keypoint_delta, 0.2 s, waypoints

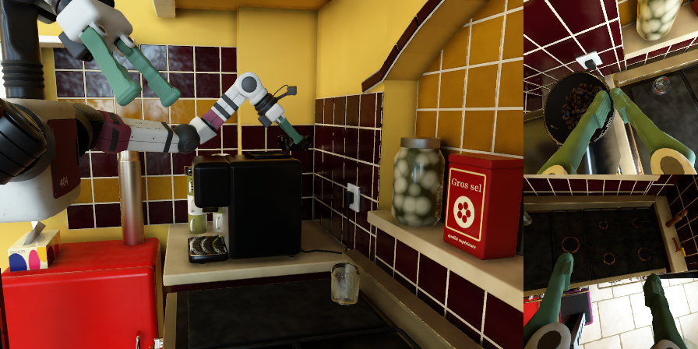R -137 -25 482, 61 79 -10, -17 0 -99, 100. L 103 73 1133, 68 72 14, 16 3 -99, 1. Camera 1409, 0 16 99, 100 0 0

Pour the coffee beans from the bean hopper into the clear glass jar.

R500500500499500500499500500 L517510464500500490504500481
